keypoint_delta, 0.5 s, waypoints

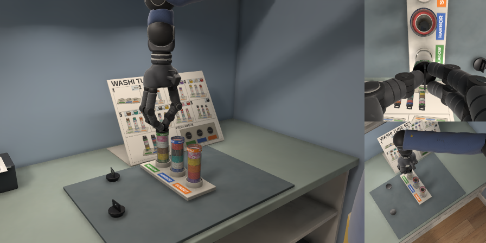R -59 280 903, 0 100 0, -84 0 -55, 4, tips 0 -13 176, 15 12 178, -15 14 178. Base. Camera 442, 0 29 96, 100 -1 0

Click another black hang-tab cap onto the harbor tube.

R500485499513500510485500491t500491501i500508500m500507500 B500500500
